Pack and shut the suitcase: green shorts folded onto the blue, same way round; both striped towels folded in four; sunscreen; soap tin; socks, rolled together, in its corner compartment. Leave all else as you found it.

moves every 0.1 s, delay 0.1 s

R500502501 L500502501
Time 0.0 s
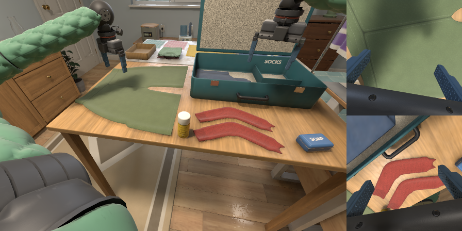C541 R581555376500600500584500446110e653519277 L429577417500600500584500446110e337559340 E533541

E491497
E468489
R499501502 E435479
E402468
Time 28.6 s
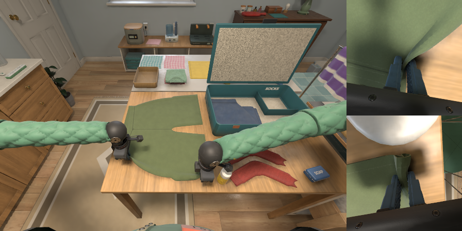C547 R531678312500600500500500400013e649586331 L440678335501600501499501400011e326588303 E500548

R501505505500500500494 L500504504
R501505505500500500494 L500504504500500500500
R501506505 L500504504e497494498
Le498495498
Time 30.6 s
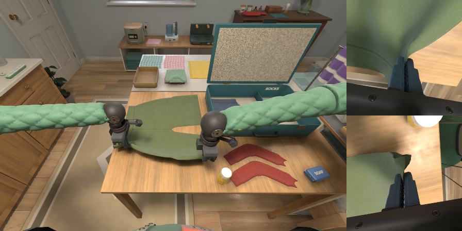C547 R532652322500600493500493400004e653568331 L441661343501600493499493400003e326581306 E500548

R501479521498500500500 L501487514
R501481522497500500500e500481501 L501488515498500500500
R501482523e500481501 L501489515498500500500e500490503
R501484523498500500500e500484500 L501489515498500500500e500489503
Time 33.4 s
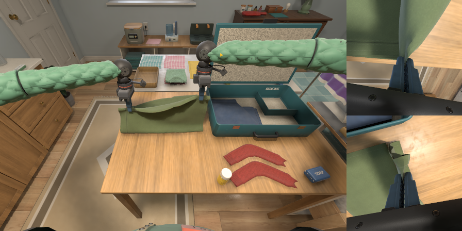C547 R532625386500597478500478403004e641552342 L441644384500597478499478403003e341573326 E500548

hold
hold
hold
hold
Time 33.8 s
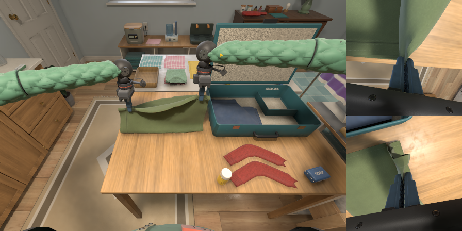C547 R532625386500597478500478403004e641552342 L441644384500597477499478403003e341573326 E500548

hold
hold
R501501501499500500500
hold
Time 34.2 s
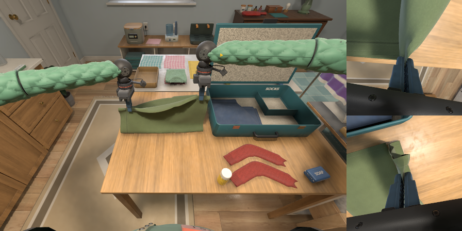C547 R532625386500597477500477403004e641552342 L441644384500597478499478403003e341574326 E500548

hold
R501502502
hold
hold
R501502501
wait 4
R501503509 L501502506
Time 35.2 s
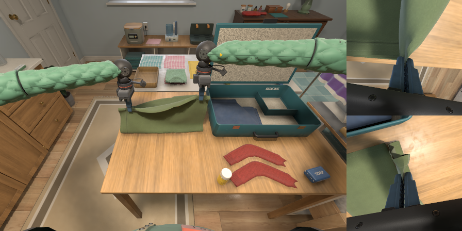C547 R532625386500597477500477403004e640552342 L441644384500597478499478403003e341573326 E500548

R501504517 L501503511
R501505521e494495504 L501504514
R501506522 L501505514e502497503
R501506523 L501505514
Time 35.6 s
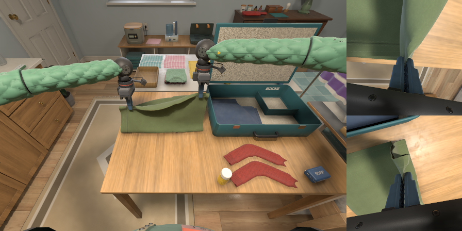C547 R532626393500597477500477403004e638552344 L441644388500597477499477403003e343573327 E500548

R501507523 L501504515
R501509524 L501506516
R501510525 L501507517
R501510526 L501508517
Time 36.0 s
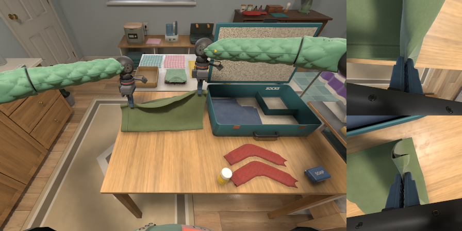C547 R532629403500597477500477403004e633553347 L441646394501597477499477403003e345574330 E500548

R502511526 L500508516
R501512525 L501508516499500501500
R501514526499500500500 L502509517
R501515527 L501510517499500500500
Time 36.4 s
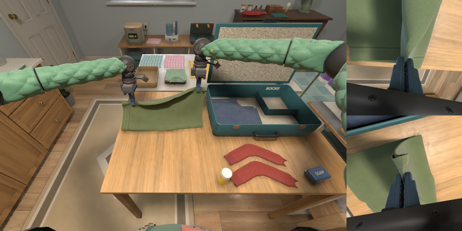C547 R532633413500597476500476403004e628556350 L441649401500597476499476403003e349576333 E500548

R501516527499500500500e487501507 L500511518499500500500e506499505
R501518526499500500500 L501512518498500500500e507498506
R501519525499500500500 L502513517
R501521524499500500500 L501514515499500500500
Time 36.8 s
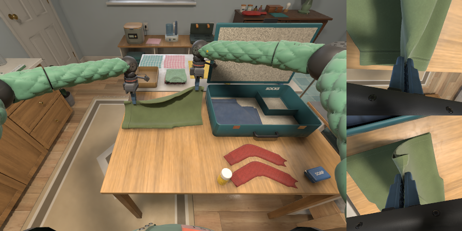C547 R532640424500597474500474403004e620560354 L441653408500597474499474403003e354577337 E500548

R501520523499500500500 L501513514499500501500
R501522520499500500500 L501513513498500501500
R501522517499500500500 L501514512498500500500
R501523516499500500500 L501514511
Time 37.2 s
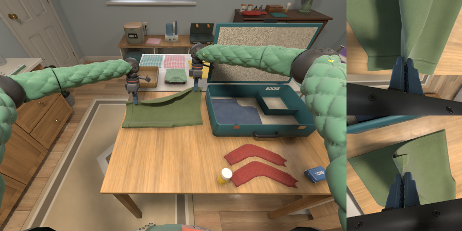C548 R532648433500596472500472404004e611566358 L441659414500596472499472404003e360580340 E500548

R501524515498500500500 L501514510499500500500
R501524513 L501515508498500500500
R501524513499500500500 L501516507498500500500
R501525511498500500500 L501515507498500501500
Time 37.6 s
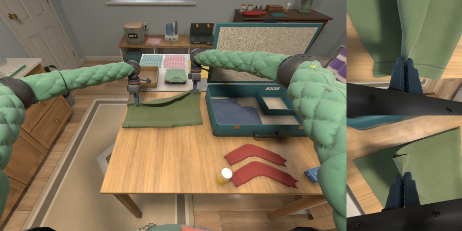C548 R532658439500595469500469405004e603572360 L441665417501595469500469405003e364583342 E500548

R501525510 L501514507
R501524509499500500500 L501514506499500500500
R501523508499500499500 L500514505498500500500e501500500
R501522507499500500500 L501513504e501498501
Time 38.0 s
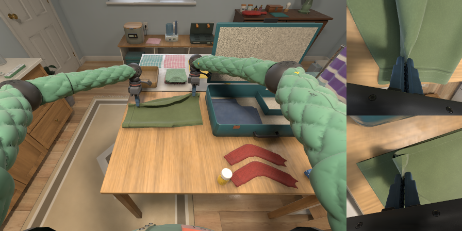C548 R532668442499594467500467406004e596579361 L441670419500595467500467405003e368586343 E500548

R501521505499500500500 L501512504499500500500
R501514503 L501508502499500500500
hold
hold
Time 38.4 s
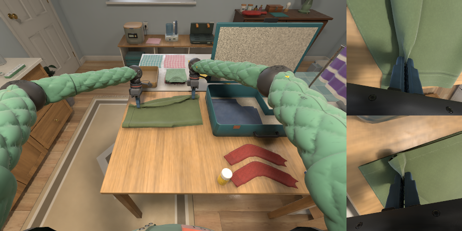C548 R532674444500594466500466406004e591583361 L441673420500594466500466406003e370587344 E500548

L501502500
hold
hold
R501503502 L500502502
hold
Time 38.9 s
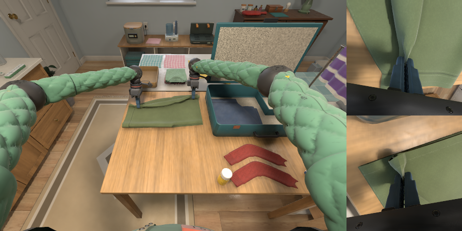C548 R532674444500594466500466406004e591583361 L441674420500594466500466406003e370588345 E500548

L501503501
hold
hold
hold
